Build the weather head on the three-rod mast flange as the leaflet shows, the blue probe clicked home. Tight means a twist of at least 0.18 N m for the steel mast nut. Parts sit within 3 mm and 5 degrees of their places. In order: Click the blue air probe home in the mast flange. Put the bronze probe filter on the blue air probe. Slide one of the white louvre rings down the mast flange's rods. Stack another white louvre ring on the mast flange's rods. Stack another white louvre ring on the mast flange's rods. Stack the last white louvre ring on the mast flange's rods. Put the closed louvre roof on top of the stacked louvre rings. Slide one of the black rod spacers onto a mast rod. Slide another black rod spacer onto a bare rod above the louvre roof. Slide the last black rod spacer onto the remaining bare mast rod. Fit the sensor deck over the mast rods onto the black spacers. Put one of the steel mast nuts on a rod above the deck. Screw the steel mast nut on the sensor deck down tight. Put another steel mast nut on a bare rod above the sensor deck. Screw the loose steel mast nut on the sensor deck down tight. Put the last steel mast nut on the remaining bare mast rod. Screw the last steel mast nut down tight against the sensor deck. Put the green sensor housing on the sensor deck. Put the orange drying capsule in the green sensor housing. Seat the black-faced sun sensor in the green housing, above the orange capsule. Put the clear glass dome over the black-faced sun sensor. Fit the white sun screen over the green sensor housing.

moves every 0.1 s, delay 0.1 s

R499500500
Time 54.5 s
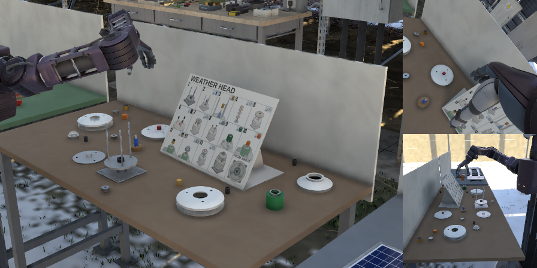C521 R446620708500600500549500587081t513490603i518589604m503590605r489590602l476588586e444585621

hold
Ri501500500r500491501l500498501
Rm501500500r500464495l502480506
Ri502500500m502500500r502446473l505455497
Rr502455456l506447474
Rl504465460
hold
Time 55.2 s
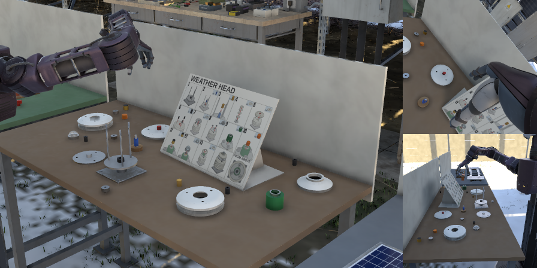C521 R446620708500600500549500587081t513490603i519589604m505590605r490545589l479556590e444585621

Rl500501485
Rr500500498l500500496
R498499501r500500496l500500498
R494500502501501503500
R488501505503502509500r500500498
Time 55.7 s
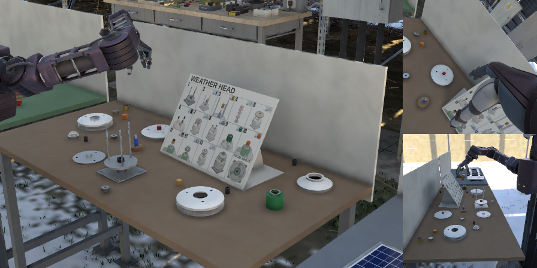C521 R446620708500600500549500587081t513489603i520589604m505590605r491533558l482533551e444585621

R480502508506503516500r500500499
R474501511508504522500
R467498513509506528500
R463494515509509535500
R460488517510512542500
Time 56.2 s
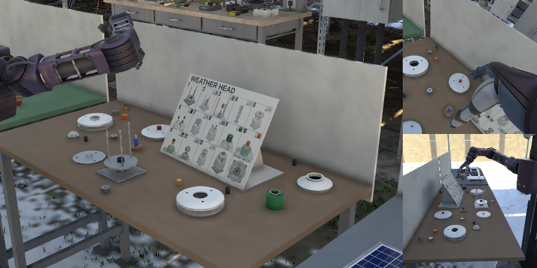C521 R434620713468594512553508584081t513489603i520589604m505590605r491533556l482533550e445587622

R461481517509515548500e501506499
R464473518507517554500
R471464519505520560500
R483459519502522565500
R496457519499524570500
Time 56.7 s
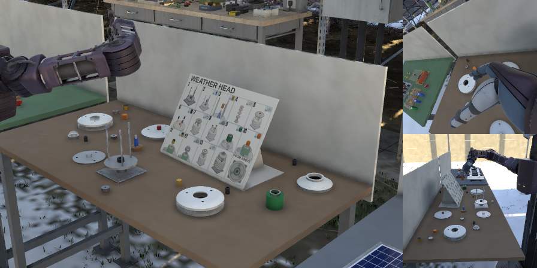C521 R413607723414533540551548571081t513489603i520589604m505590605r491533556l482533550e446590622

R508462520494524575500
R512477524486523579500
R511497528479520579500
R511514530474519580500
R514524526473520580500
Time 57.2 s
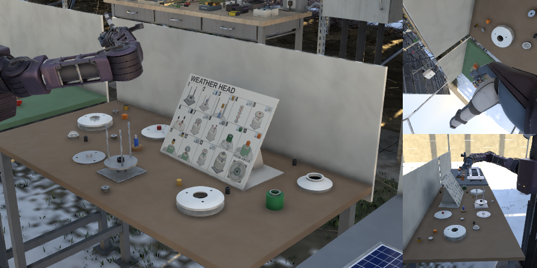C521 R418590736463447577475585546081t513489603i520589604m505590605r491533556l482533550e447594626

R518531520473522578500
R518539513472525577500
R513546506473526572500
R505552499473527568500e501502510
R498553493473528562500e500501512
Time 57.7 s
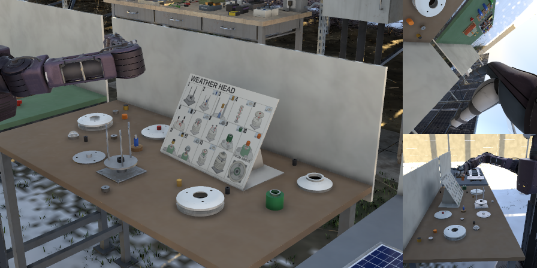C521 R429610746548508588412513547081t513489603i520589604m505590605r491533556l482533550e448596634

R492550488474529556500e500500511
R487547483475528550500e499500511
R484541481476527543500
R483534480477525536500
R483528481480522529500
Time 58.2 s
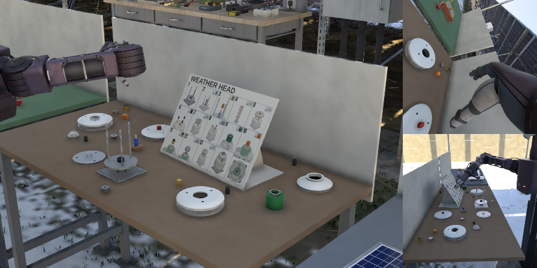C521 R425638738532586539460475588081t513489603i520589604m505590605r491533556l482533550e448596640

R484521483483518522500
R487516485486515517500
R490510490491510511500
R494505494495506506500
R497502498497502503500
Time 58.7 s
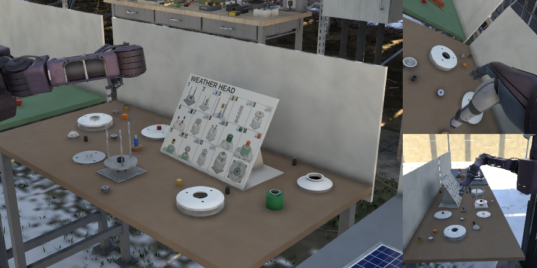C521 R418650728502600506496494600081t513489603i520589604m505590605r491533556l482533550e448597643

R498500500499500501500
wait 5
R498499500
hold
hold
hold
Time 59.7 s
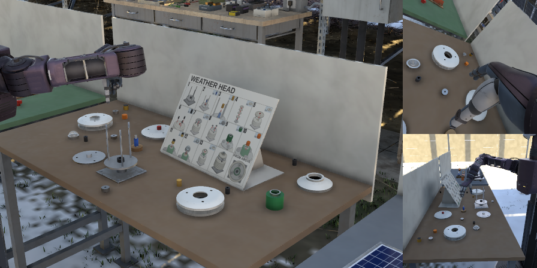C521 R417650728500600503498497600081t513489603i520589604m505590605r491533556l482533550e448597643

R508510495500504497500t500510501i500487501m500489500
R518521489500507494500t500512501i500485501m500488500
R527530484500510492500t500512501i500487500m500488500
R532535482500512491500t500512500i500490500m500488500
R533537482499512490500t500512500i500488500m500488500e501515488
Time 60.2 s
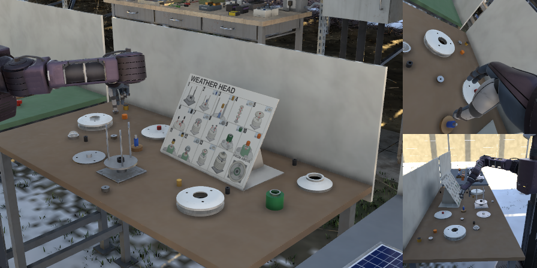C521 R424658724507600503507496600064t513500604i520575605m505578605r491533556l482533550e448601640

R531536483499512490500t500513500i500488500m500488500e501513491
R523532487500509492500t500512500i500489500m500488500
R514526492500505495500t500509500i500495500m500495500
R506514497t500503500i500497500m500495500
R500505499t500503500m500497500
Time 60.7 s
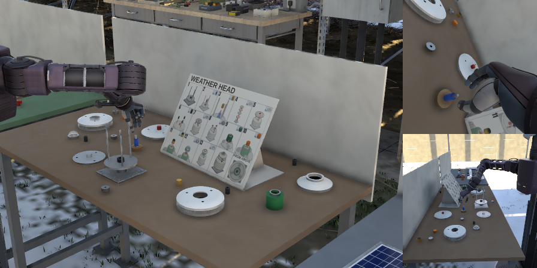C521 R439677716522598500524495597030t513518605i520560605m505562605r491533556l482533550e449609635

Rt500507499i500495499m500495499l501500499
R498499500500501500500t500502500i500499500m500498500l501500500
hold
R499499500500500500500
Ri500501500
R499501500
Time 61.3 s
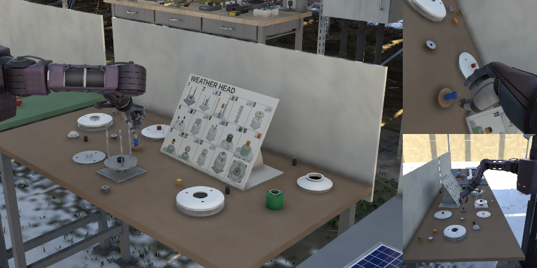C521 R439677716522598500525495597025t513521605i520558605m505558605r491533556l482533550e449609636

R499511501
R499521501
R500524501
R499521500500499500500
R499512500
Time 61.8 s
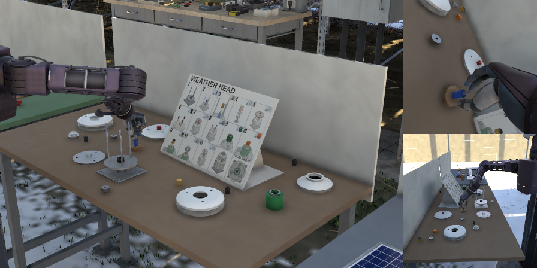C521 R440684716522598500524495597025t513520605i520558605m505558605r491533556l482533550e448613638

R499504500500500500500
hold
hold
Rt500506500i500495500m500495500
hold
Ri500495500m500495500
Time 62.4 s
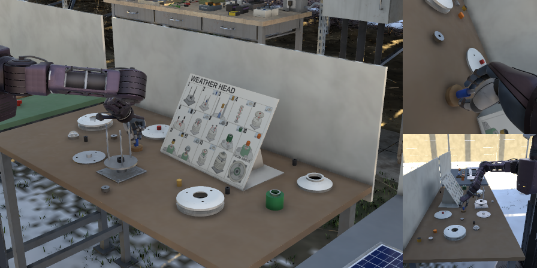C521 R439687716521598500524495597021t513522605i520556605m505556606r491533556l482533550e448614638

Rt500505500i500495500m500494500
Rt500505500i500495500m500495500
Rt500505500i500495500m500494500
Rt500502499i500499499m500499499
Rt501507498i499498499m500497498r500500499l500500499
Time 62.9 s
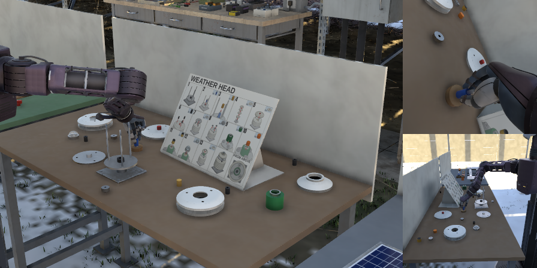C521 R439687716521598500524495597011t513527605i520551606m505550606r491533556l482533550e448614638

Rt501512496i499496498m500496497r500500498l500500498
Rt501514495i499494498m500494497r500500497
R498490500t501512496l501500498
R497474501t501512496i499493498r500500498l501500498
R493459505500498500500r500500498e501480497
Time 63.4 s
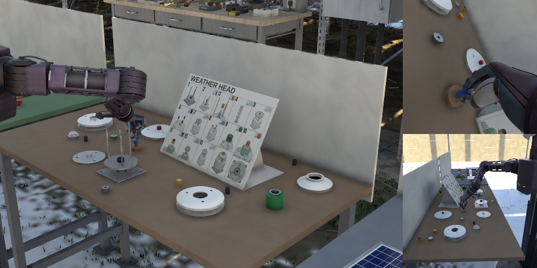C521 R439685716521598500524495597009t513529604i520551605m506550605r492533553l482533548e448614638

R486453510500495500500r500500498l500500498e501477502
R481450514500493499500
R479451515500493500500r500500498l500500498
R478451515500493500500
R478451515500493500500
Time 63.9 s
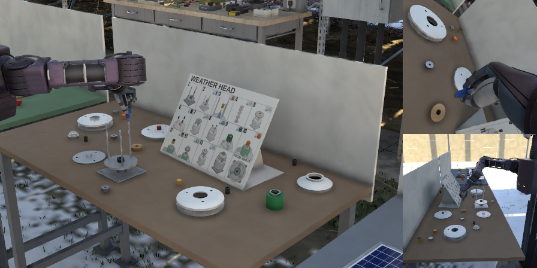C521 R431660722521598502515494599009t513529604i520551605m506550605r492533550l482533545e448603639

R479452515500493500500r500501498l500501499e495474515
R480455515499494500500
R484462512500495500500
R488473508500497500500
R493485504500498500500r500501499l500501499
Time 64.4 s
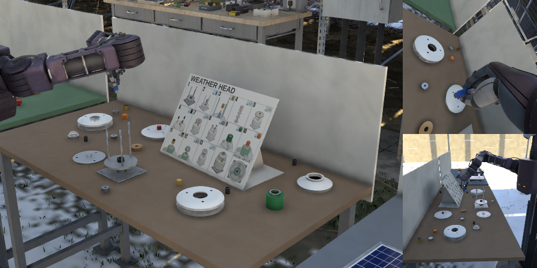C521 R422639729521598504504495600009t513529604i520551605m506550605r492534548l482534544e446591646

hold
hold
hold
B499500497
B497500488
Rr500501499 B493500474
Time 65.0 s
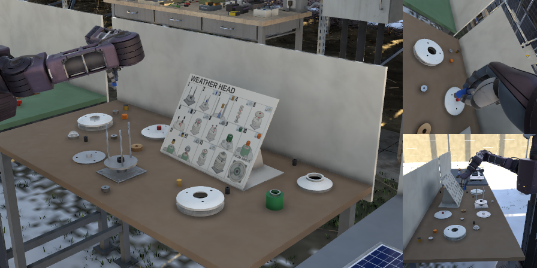C521 R421635730521598504503495600009t513529604i520551605m506550605r492535547l482535543e446589646

B490501461
B487501449
B484501440
B483501433
B482502428
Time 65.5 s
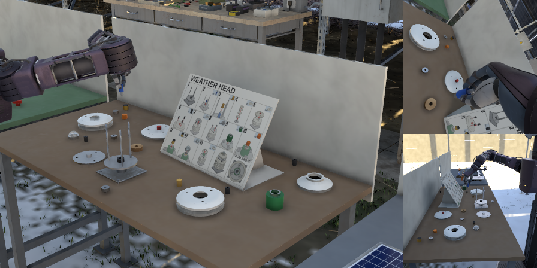C521 R431635709521598501519495598009t513529604i520551605m506550605r492536547l482535543e442589623

B481502425
B480502426
B482502430
B483502435
R497499502 B485503441
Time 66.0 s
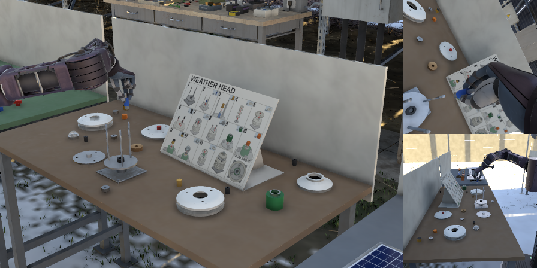C521 R440635670521598495544495589009t513529604i520551605m506550605r492536547l482535543e427589584

B487503451
B490502463
B493501477
B497500491
hold
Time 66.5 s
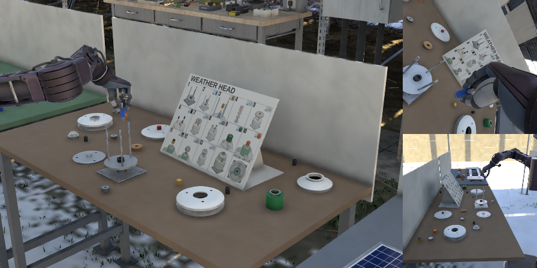C521 R439634646520598492559495581009t513529604i520551605m506550605r492536547l482535543e413588565

hold
hold
hold
hold
hold
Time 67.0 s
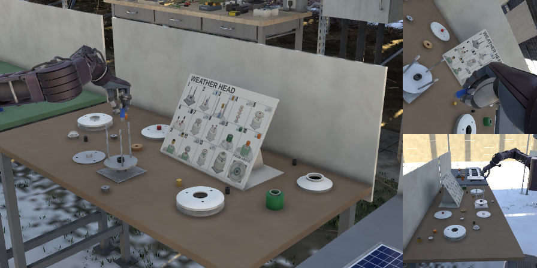C521 R439635645520598492559495581009t513529604i520551605m506550605r492536547l482535543e412587565

hold
R497499500500500500500
R497492500e498499492
R497483501e498490493
R497478502e498486494
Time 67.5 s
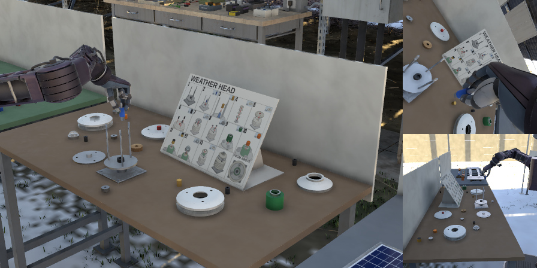C521 R440634645520598492559495580009t513529604i520551605m506550605r492536547l482535543e412586564

R497478502e498488493
R497480502e499489493
R497486502e500490494
R497494502e500497494
Re499504493
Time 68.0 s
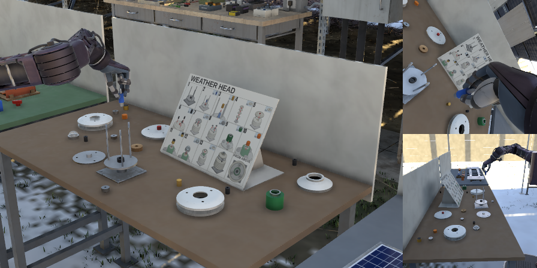C521 R440623645520598492559494580009t513529604i520551605m506550605r492536547l482535543e412576564

hold
hold
hold
hold
B500493500
B500480500
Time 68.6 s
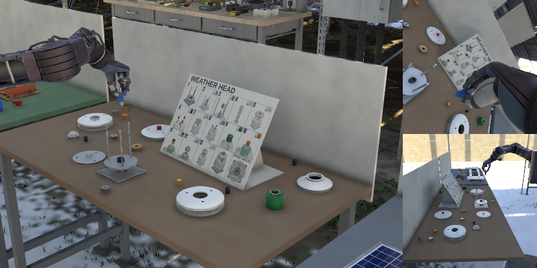C521 R440622645520598492559494580009t513529604i520551605m506550605r492536547l482535543e412575564

B500467500
B500459500
B500456500
B501458500
B502466500
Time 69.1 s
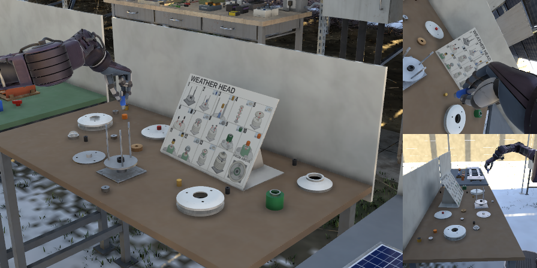C521 R444621630521597492559494581009t513529604i520551605m506550605r492536547l482535543e419577547

B501479500
R494497506 B500492501
Rm499495499
hold
hold
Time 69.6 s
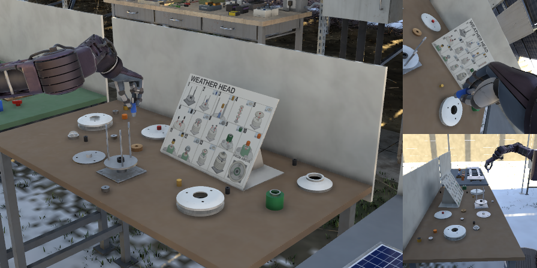C521 R451622621520598492559495581009t513529604i520551605m505550605r492536547l482535543e425576539

hold
hold
hold
hold
R494505513500498500500
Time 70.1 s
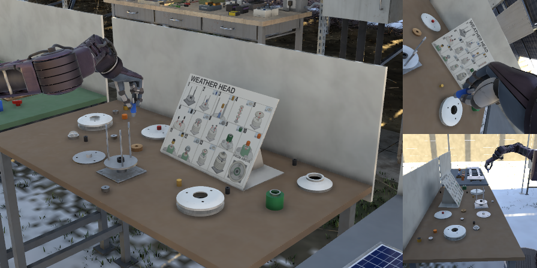C521 R452622621520598492559495581009t513529604i520551605m505550606r492536547l482535543e424577538

R489511525500496500500
R485516536500494500500
R482519543500493500500
R480521547500493500500e513503544
R479521547500492500500
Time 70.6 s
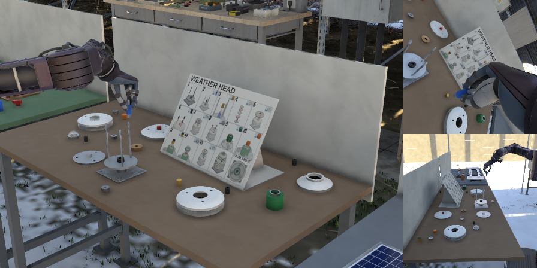C521 R446629635520598493552495585009t513529604i520551605m505550606r492536547l482535543e429578551

R479521547500492500500
R480522546500492500500
R481525544501492500500
R482530539501492500500
R487537528e500522529
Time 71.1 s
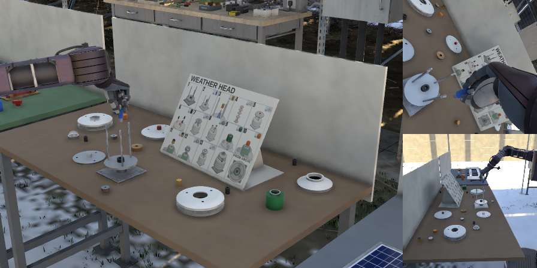C521 R436641659521598496540496592009t513529604i520551605m505550606r492536547l482535543e433584575

R492543518500498499500
R496546508
R497547502
R498543500
R499534500501500500500
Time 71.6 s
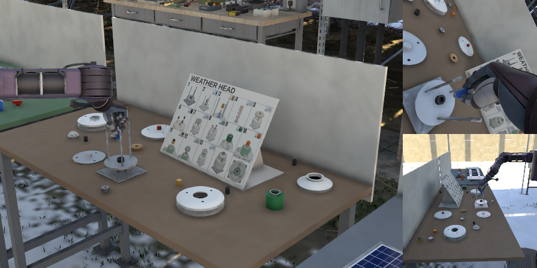C521 R432664668521598496535496593009t513529604i520551605m505550606r492536547l482535543e433599586

R499519500
R499506500m500494497
R499500500
hold
hold
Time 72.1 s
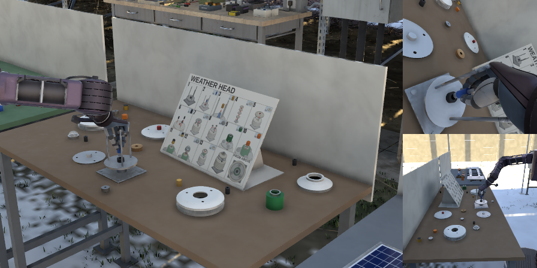C521 R432673668521598497535495593009t513529604i520551605m505549606r492536547l482535543e432607586

R500501500
R500504499
R500507499e500501500
R499508500
R499505501
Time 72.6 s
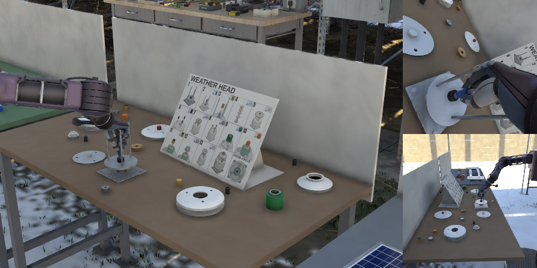C521 R433676667521598497535495593009t513529604i520551605m505549605r492536547l482535543e432607586

hold
hold
hold
R499502500
R499505500
hold
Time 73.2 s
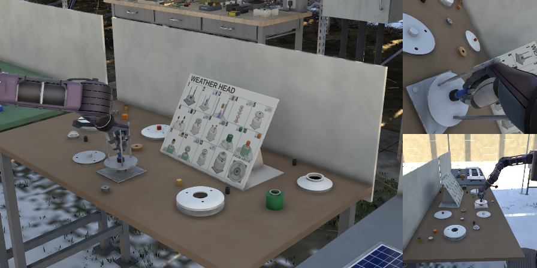C521 R433677667521598497535495593009t513529604i520551605m505549605r492536547l482535543e431608586

hold
hold
Rt500506499i499496499m500497499
Rt499500500i500499500m500499500
Rt500498500i500502500m500502500
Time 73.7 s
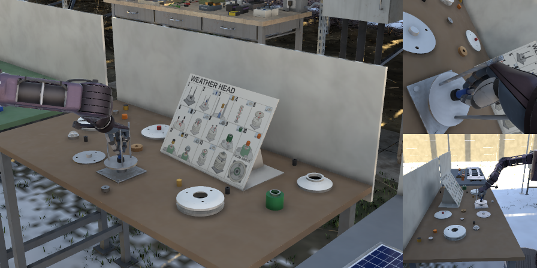C521 R433678667521598497536495593009t513528605i520551605m505549606r492536547l482535543e431609586

Rt500496500i500505500m500504500
hold
Ri500503500m500503500
Ri500501500m500502500r500500503l500500501
Ri500499500r500499503l500498505
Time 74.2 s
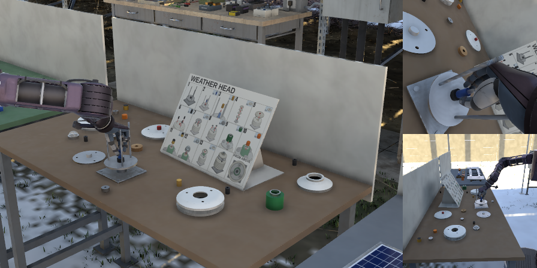C521 R433678667521598497536495593018t512524605i520555605m505554606r492536547l482535543e431609586

R499496500501500501500r500498506l500499503
R498490499503500503500r500500504l501498503
R499489499503500504500r500500503l501499502
R499493499r500500502l501499502
hold
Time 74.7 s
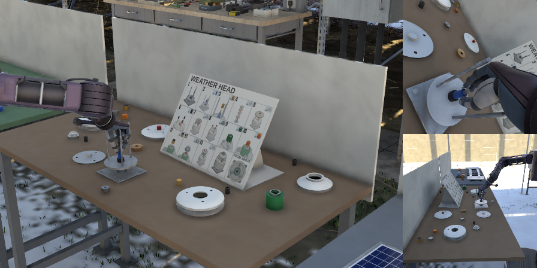C521 R433675667517599500536493593018t513524605i520554605m505555606r492535553l482533548e432608584

Rr500500502l500500501
R499500501l500500501
Rt500506500i500495500m500494500r500500502l500500502
hold
Rt500506500i500494500
Rt501512496i499494498m500494497r500500499l500501499
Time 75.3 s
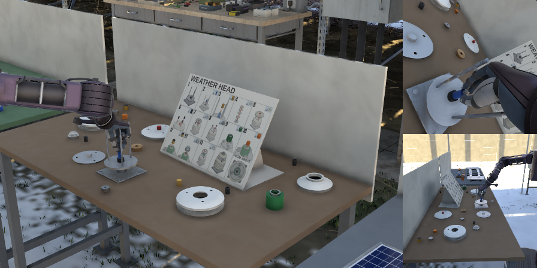C521 R432674667517599500536493593009t513528605i520550606m505550606r492534556l482532550e432607584

R499502500t500502500i500498500m500499500r499500500l500501500
R499505500
R500508499t500497501
R500511499500500500500t500498500
R501512498t500498500i500501500
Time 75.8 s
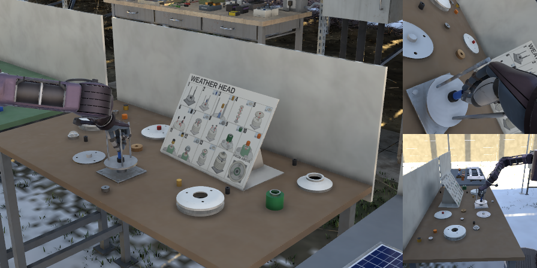C521 R432675667517598501536493593003t512531605i520547605m505547605r491534556l482533550e432608584

Rm501502501
Ri500502501
hold
Rm501502501
R500509498
R500506499i500503501m500503501
R500502499
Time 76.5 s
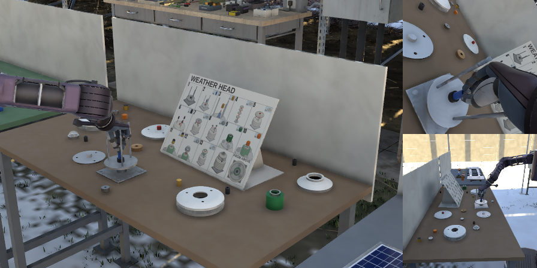C521 R432675667518598502535491593004t512531604i520547605m506547605r491534556l482533550e432609583

R499499500t501499500m500502501
R499498501t501500500
Rt500501500m500499500
hold
R499499500i500499500
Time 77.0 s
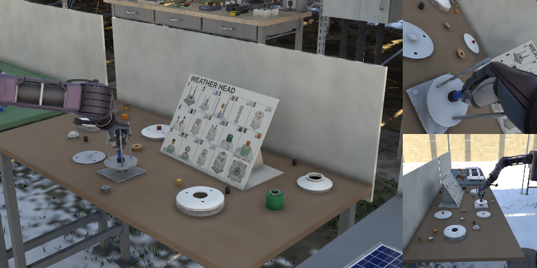C521 R432675667517599501536493593007t513530605i520550606m506549606r491534556l482533550e432608584

hold
Rt500494500i500505500m500506500
Ri500505499
Rt500494500
hold
Ri500501500
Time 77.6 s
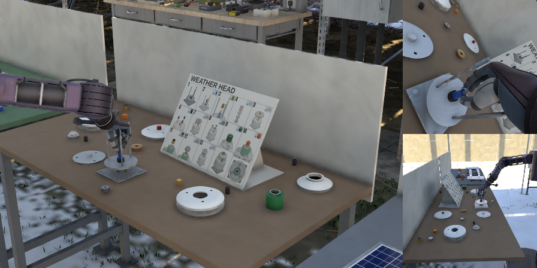C521 R433675667517599501536493593017t512524605i520554605m506555605r491534556l482533550e432608584

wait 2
R499499501
R498495501
R498489501
R499480500e502485500
R499471500e503476499
R499465500
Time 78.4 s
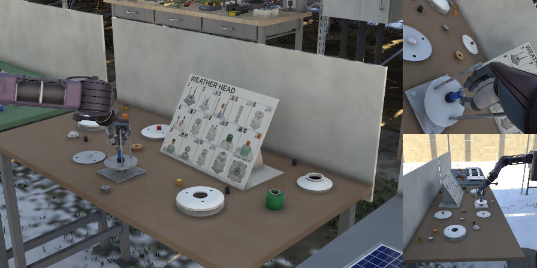C521 R432670667517599501536493593018t513524605i520555605m506555606r491534556l482533550e432605583

R499462501
R498466501
R498474501
R499484501
R499493501
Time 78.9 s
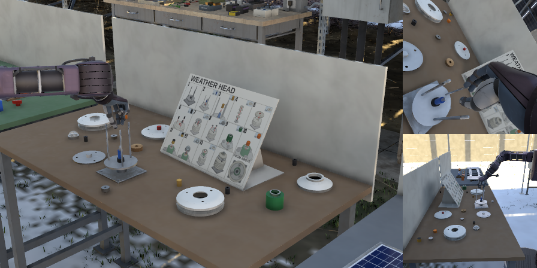C521 R432654667517599501536493593018t513524605i520555605m506555606r491534556l482533550e433593582

R499498500
hold
hold
Rt500499500i500502501m500499499
Rt500492501i499510502m499493495
Rt500480502i497522502m499484481
